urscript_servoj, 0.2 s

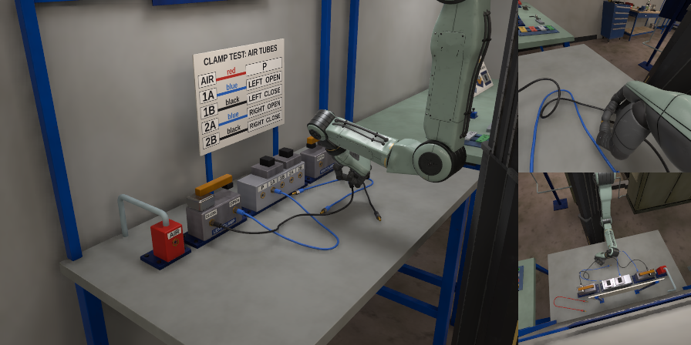R joints 38 -6 105 -34 -110 147, 252 -314 74, 13 -41 -90, -98 7 -17, 0, tips 22 45 128, 26 63 130, 8 54 76, -13 52 68. Torso joints 829. Base. Camera 407 1104 689, 9 -92 -38, -100 -8 -2
servoj([0.6653, -0.1005, 1.8370, -0.6020, -1.9178, 2.5569])
rq_move(255)
set_thumb([0.022, 0.045, 0.128])
set_index([0.026, 0.063, 0.130])
set_middle([0.008, 0.054, 0.076])
set_ring([-0.013, 0.052, 0.068])
set_torso([0.829])
set_base([0.000, 0.000, 0.0000])

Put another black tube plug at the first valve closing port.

servoj([0.6144, -0.0907, 1.8398, -0.5961, -1.9028, 2.4394])
rq_move(254)
set_thumb([0.023, 0.050, 0.125])
set_index([0.026, 0.058, 0.127])
set_middle([0.008, 0.054, 0.075])
set_ring([-0.014, 0.052, 0.067])
set_base([0.000, 0.000, 0.0001])
